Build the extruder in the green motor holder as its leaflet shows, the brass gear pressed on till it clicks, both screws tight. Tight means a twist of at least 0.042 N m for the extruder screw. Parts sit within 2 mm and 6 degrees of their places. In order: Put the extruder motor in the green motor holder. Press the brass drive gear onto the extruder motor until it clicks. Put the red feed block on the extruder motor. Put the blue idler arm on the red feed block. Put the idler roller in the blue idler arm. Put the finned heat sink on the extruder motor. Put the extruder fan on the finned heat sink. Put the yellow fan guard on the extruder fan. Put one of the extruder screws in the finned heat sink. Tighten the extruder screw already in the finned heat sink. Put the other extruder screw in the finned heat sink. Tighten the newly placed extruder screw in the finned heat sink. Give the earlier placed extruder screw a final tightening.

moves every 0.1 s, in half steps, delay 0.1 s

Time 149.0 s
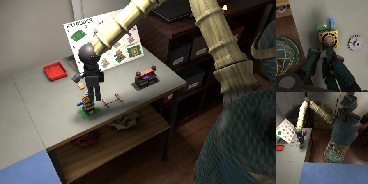C543 R456701453500600501490499599011e548577489

R495500485500594500500
R492502483500610500500
R488502484500616500500
R485502487500618500500
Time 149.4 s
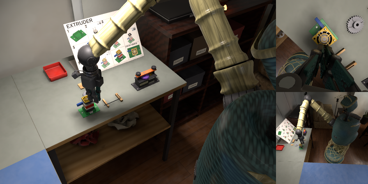C543 R455701451501600501552499585006e543568478

R483502489500618502500
R482504493500618502500
R483504497500618500500
R482504500500618500500
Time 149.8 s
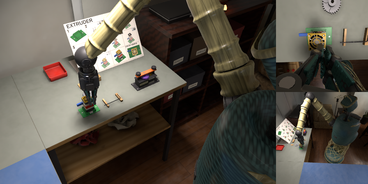C543 R452700449501600501600499502006e533556454

R482504504500618500500
R485506505500616500500
R487506507500604502500
R491506506500578502510
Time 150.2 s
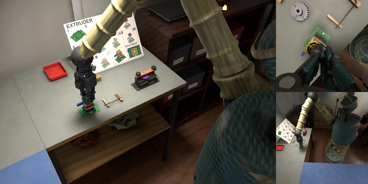C543 R449700450501600501567500426006e525552436

R498504498500516500508
R503502493500450500500
R509502492500408500500
R512502491500390498500
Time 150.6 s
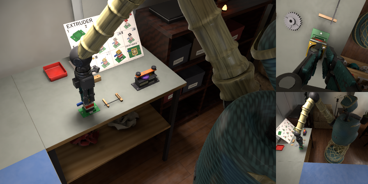C543 R449700450501600501563501422014e525552436

R515500493500384498500
R516500497500382498500
R516500501500384498500
R515500503500384500500
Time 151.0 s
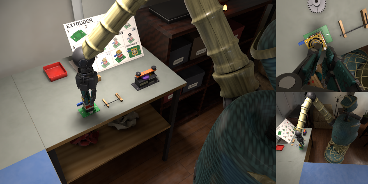C543 R452700449501600501600499508014e535558460

R514500507498384500500
R512500510500384498500
R511502512500384498500
R507502513500386500500
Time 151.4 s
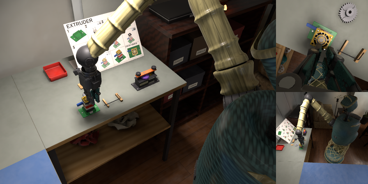C543 R455700450501600501566499575014e542566475

R504502511500398500500
R502502510500422500486
R500502500500486500500
R498502490500550500500
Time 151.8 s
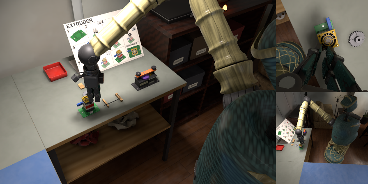C543 R456701453500600501498499600012e547576489

R497502484500590498500
R494502483500606500500
R490502484500614500500
R489502486498618500500
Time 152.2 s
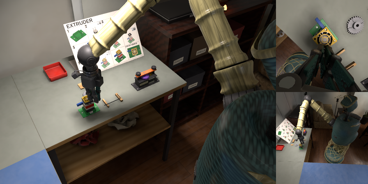C543 R455701451501600501551499586006e543568479

R485502489498618500500
R484504491500618500500
R482504493500618500500
R481504498500620500500
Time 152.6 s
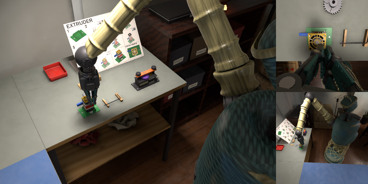C543 R453700449501600501599499516006e535558460

R482506502498620500500
R484506503500616502500
R487506505500604502500
R489506504498586500510
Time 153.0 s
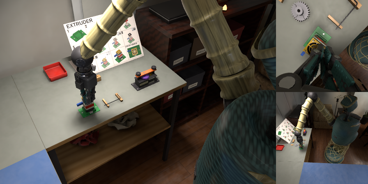C543 R450700450501600501576500435006e527553441

R496504499498524500508
R500502492500456500500
R507502492498412500500
R513502493498392500500
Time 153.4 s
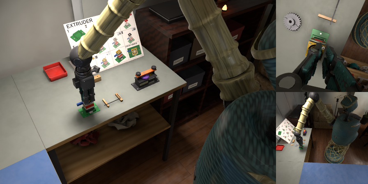C543 R449700450501600502569500427014e527553441

R515502493498384500500
R515500495500384500500
R514500499500384500500
R515500503500384498500
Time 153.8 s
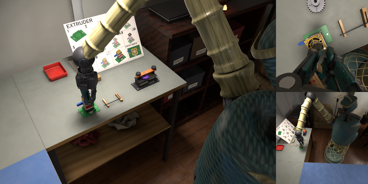C543 R452700449501600501600499505014e536559461

R514500507500384498500
R512500510500384500500
R511502512500384500500
R509502512500384500500
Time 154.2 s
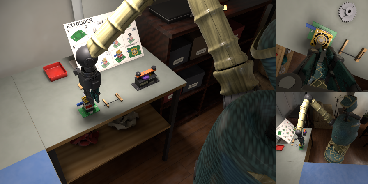C543 R454700450501600501568499573014e542566475

R504502511500396500500
R502502510500414500500
R501502506500448498500
hold
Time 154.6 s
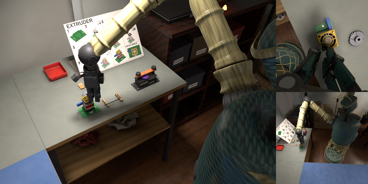C543 R456701453500600501492499600014e548578490

R500502498500498500500
hold
R500502498500506500486
R499502494500532498500
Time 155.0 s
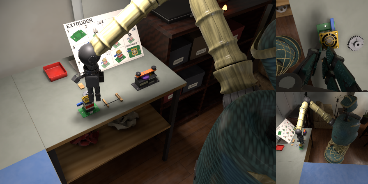C543 R456701453500600501489499599014e548578490

R498502490500564498500
R497502484500590500500
R494502483500606500500
R491502486500614500500
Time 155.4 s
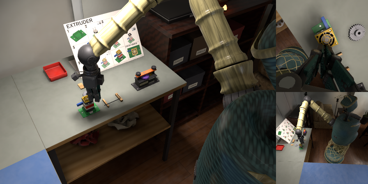C543 R455701451501600501540499592006e543569479

R487504486500616500500e466454423
R485504489500616500500e463458420
R484504491500618500500
R482504493500618500500
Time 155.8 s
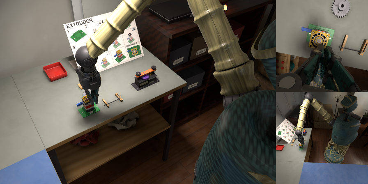C543 R454701449501600501592499539005e538561467

R481506498500618502500
R482506502500618502500
R484506503500618500500
R487506505500608500500
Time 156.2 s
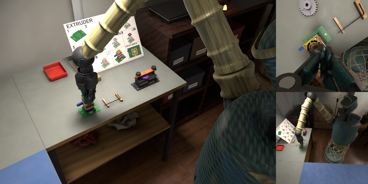C543 R450700450501600501589500454005e530554447

R489506506500588502510
R494504501500530502508
R501502494498462500500
R509502492498416500500
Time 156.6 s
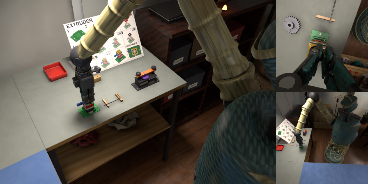C543 R448700450501600501555501416014e526553438

R512502491500394500500
R514502491500384500500
R513500493500382498500
R516500501500384498500
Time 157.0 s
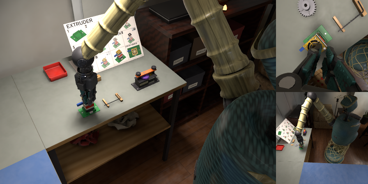C543 R451700449500600501595500470014e532555451

R515500505500384500500
R513500505500384500500
R512500508500384500500
R511502512500386498500
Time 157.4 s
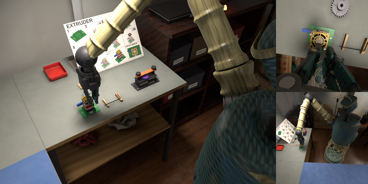C543 R454700449501600501584499555014e540564471

R509502512500388498500
R504504511500398500500
R502504510500412500486
R503504504500466500500
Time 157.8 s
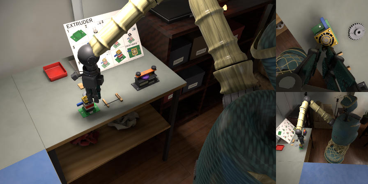C543 R455701452501600501516499599014e547575487

R501502494500532500500
R497502486500580498500
R494502483500604498500
R490504484500612500500
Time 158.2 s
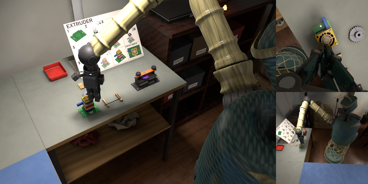C543 R456701452501600501526499597005e546573485

R488504484500616500500
R485504487500618500500
R483504489500618500500
R482506493498618502500
